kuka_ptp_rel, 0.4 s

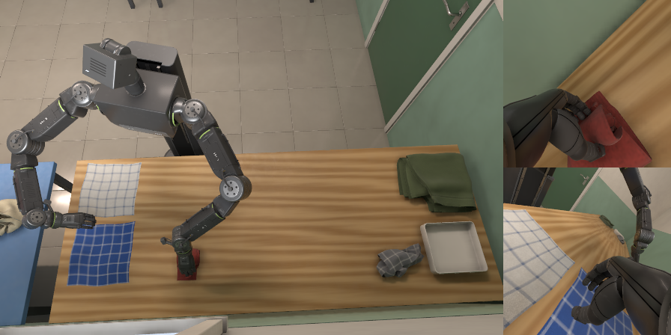R joints 65 49 -81 77 123 -74 -94, 485 -203 874, -5 13 -99, -34 93 14, 35, tips 12 16 105, 18 63 105, 3 63 105, -11 64 102, -23 65 92. L joints 80 46 -111 92 48 -53 82, 560 242 816, -13 -3 -99, -96 -25 14, 49, tips 12 -9 105, 18 -70 106, 4 -70 105, -11 -71 102, -24 -73 91. Torso joints 740. Base. Camera 646 539 2217, -37 -8 -92, -20 98 0

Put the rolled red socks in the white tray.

L: PTP_REL {A1 0.28, A2 2.68, A3 0.85, A4 6.65, A5 -9.51, A6 -3.95, A7 6.32}
L: GRIP(58.9)
L: SET_thumb({thumb_x 0.9, thumb_y 3.5, thumb_z 0.1})
L: SET_index({index_x 0.0, index_y -3.5, index_z 0.1})
L: SET_middle({middle_x 0.0, middle_y -4.0, middle_z 0.0})
L: SET_ring({ring_x 0.0, ring_y -3.6, ring_z 0.1})
L: SET_little({little_x 0.4, little_y -1.4, little_z 0.0})
